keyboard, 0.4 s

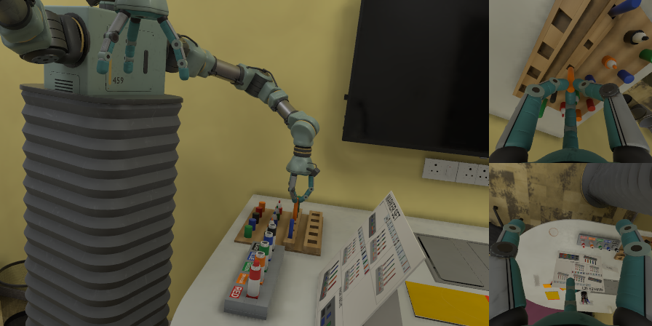R -190 17 796, 0 100 0, 52 0 85, 142, tips 0 -82 147, 71 41 147, -71 41 147. L 217 414 1402, 0 100 0, -58 0 -81, 8, tips 0 13 146, 10 -6 146, -10 -6 146. Base. Camera 534, 2 21 98, 100 -9 0

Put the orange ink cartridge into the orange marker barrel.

L> a20 r47 s63 x8
